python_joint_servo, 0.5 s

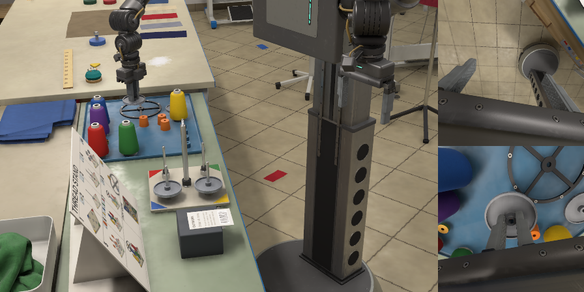R joints 71 77 -103 96 -59 -7 0, 370 -571 106, 1 -1 -100, -95 -30 -1, 17. L joints -13 125 12 125 -66 25 138, 366 478 412, 0 0 -100, 0 -100 0, 110. Torso joints 891. Base. Camera 1360 1267 984, -53 -71 -47, -79 61 -3
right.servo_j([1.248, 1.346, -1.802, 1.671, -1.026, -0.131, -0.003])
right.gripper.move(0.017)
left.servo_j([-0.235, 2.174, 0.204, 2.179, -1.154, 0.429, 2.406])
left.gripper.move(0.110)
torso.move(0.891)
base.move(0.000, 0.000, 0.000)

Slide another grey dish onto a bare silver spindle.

right.servo_j([1.311, 1.211, -1.788, 2.014, -1.184, -0.275, 0.458])
right.gripper.move(0.000)
left.servo_j([-0.236, 2.173, 0.204, 2.179, -1.153, 0.427, 2.406])
torso.move(0.892)
base.move(0.000, 0.000, -0.001)
